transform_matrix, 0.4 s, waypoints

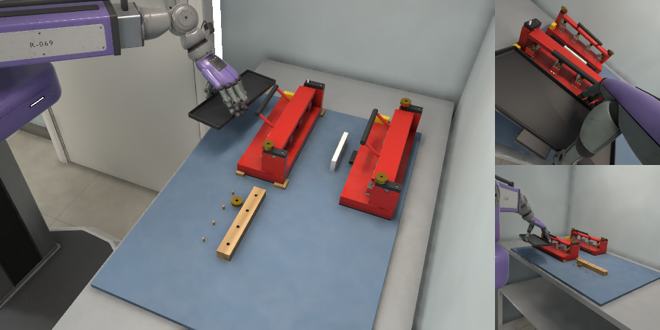R 486 403 116, -1 -1 -100, 100 -8 0, 93, tips 15 -8 122, 21 101 120, 4 100 123, -13 100 120, -28 95 102. Base. Camera 975 -431 820, -33 64 -69, 89 46 0
matrix: 0.081 0.997 -0.005 0.486 0.997 -0.081 -0.007 0.403 -0.007 -0.005 -1.000 0.116; gripper: 0.093; thumb: 0.015 -0.008 0.122; index: 0.021 0.101 0.120; middle: 0.004 0.100 0.123; ring: -0.013 0.100 0.120; little: -0.028 0.095 0.102
base: 0.000 0.000 0.000

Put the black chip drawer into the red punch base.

matrix: 0.083 0.997 -0.005 0.485 0.997 -0.083 -0.003 0.402 -0.004 -0.005 -1.000 0.051; gripper: 0.078; thumb: 0.014 0.013 0.124; index: 0.021 0.093 0.122; middle: 0.004 0.091 0.123; ring: -0.013 0.096 0.120
